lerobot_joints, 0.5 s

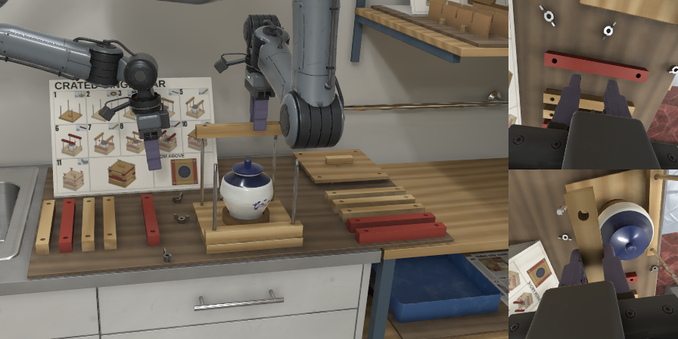R joints -10 9 -40 122 1 -109 90, 272 -49 246, 0 0 -100, -77 -64 0, 25. L joints -34 38 -40 129 -4 -74 7, 128 139 160, 7 -8 -99, -76 -64 0, 31. Torso joints 772. Base. Camera -933 -631 680, 83 40 -38, 45 -89 4
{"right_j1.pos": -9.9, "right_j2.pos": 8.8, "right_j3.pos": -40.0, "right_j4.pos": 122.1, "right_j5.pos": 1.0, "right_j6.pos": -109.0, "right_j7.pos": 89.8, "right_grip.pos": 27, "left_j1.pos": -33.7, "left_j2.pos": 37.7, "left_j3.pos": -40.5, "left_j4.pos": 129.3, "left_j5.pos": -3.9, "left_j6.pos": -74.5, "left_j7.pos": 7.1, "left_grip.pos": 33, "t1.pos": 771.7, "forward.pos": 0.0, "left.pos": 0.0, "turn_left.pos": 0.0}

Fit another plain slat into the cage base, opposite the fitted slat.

{"right_j1.pos": -6.1, "right_j2.pos": 5.6, "right_j3.pos": -40.6, "right_j4.pos": 115.8, "right_j5.pos": 1.1, "right_j6.pos": -107.5, "right_j7.pos": 89.9, "right_grip.pos": 0, "left_j1.pos": -33.7, "left_j2.pos": 37.7, "left_j3.pos": -40.4, "left_j4.pos": 129.3, "left_j5.pos": -4.0, "left_j6.pos": -74.5, "left_j7.pos": 7.1, "left_grip.pos": 33, "t1.pos": 771.7, "forward.pos": 0.0, "left.pos": -0.1, "turn_left.pos": 0.0}
